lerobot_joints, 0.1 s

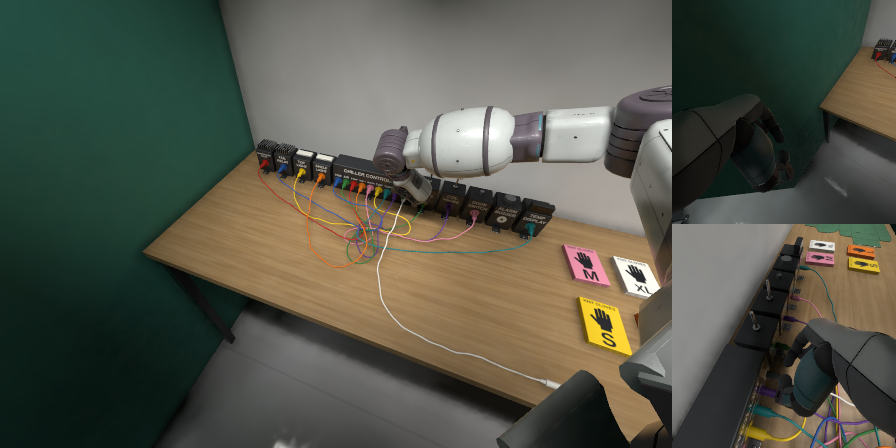R joints 106 65 -107 98 -117 88 12, 672 -544 70, 48 -13 -87, -74 -60 -32, 6, tips 23 40 133, 26 77 135, 9 55 82. L joints 113 87 -66 124 88 -87 51, 539 419 440, -14 -17 -98, -97 -20 17, 6, tips 24 -40 133, 26 -77 135, 9 -54 93. Torso joints 490. Base. Head -27 47. Camera 180 -37 655, 61 -31 -73, -45 -89 0
{"right_j1.pos": 105.6, "right_j2.pos": 65.1, "right_j3.pos": -107.5, "right_j4.pos": 98.4, "right_j5.pos": -116.8, "right_j6.pos": 87.6, "right_j7.pos": 11.7, "right_grip.pos": 5, "right_thumb_x.pos": 23.0, "right_thumb_y.pos": 39.9, "right_thumb_z.pos": 133.0, "right_index_x.pos": 26.3, "right_index_y.pos": 77.3, "right_index_z.pos": 135.2, "right_middle_x.pos": 8.8, "right_middle_y.pos": 55.3, "right_middle_z.pos": 82.4, "left_j1.pos": 112.7, "left_j2.pos": 87.2, "left_j3.pos": -66.4, "left_j4.pos": 123.9, "left_j5.pos": 87.8, "left_j6.pos": -87.3, "left_j7.pos": 51.4, "left_grip.pos": 5, "left_thumb_x.pos": 24.0, "left_thumb_y.pos": -39.7, "left_thumb_z.pos": 132.9, "left_index_x.pos": 26.3, "left_index_y.pos": -77.2, "left_index_z.pos": 135.4, "left_middle_x.pos": 8.9, "left_middle_y.pos": -54.4, "left_middle_z.pos": 92.7, "t1.pos": 490.2, "forward.pos": 0.0, "left.pos": 0.0, "turn_left.pos": 0.0, "pan.pos": -27.0, "tilt.pos": 47.0}

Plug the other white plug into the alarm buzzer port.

{"right_j1.pos": 108.1, "right_j2.pos": 66.1, "right_j3.pos": -108.1, "right_j4.pos": 105.1, "right_j5.pos": -120.4, "right_j6.pos": 92.5, "right_j7.pos": 7.5, "right_grip.pos": 5, "right_thumb_x.pos": 23.0, "right_thumb_y.pos": 39.0, "right_thumb_z.pos": 132.9, "right_index_x.pos": 25.8, "right_index_y.pos": 78.0, "right_index_z.pos": 135.1, "right_middle_x.pos": 8.8, "right_middle_y.pos": 54.3, "right_middle_z.pos": 90.4, "left_j1.pos": 112.7, "left_j2.pos": 87.1, "left_j3.pos": -66.4, "left_j4.pos": 123.8, "left_j5.pos": 87.7, "left_j6.pos": -87.3, "left_j7.pos": 51.4, "left_grip.pos": 5, "left_thumb_x.pos": 24.1, "left_thumb_y.pos": -39.8, "left_thumb_z.pos": 132.9, "left_index_x.pos": 26.1, "left_index_y.pos": -77.0, "left_index_z.pos": 135.4, "left_middle_x.pos": 8.8, "left_middle_y.pos": -54.5, "left_middle_z.pos": 92.8, "t1.pos": 490.2, "forward.pos": 0.1, "left.pos": -0.1, "turn_left.pos": 0.0, "pan.pos": -26.9, "tilt.pos": 47.0}
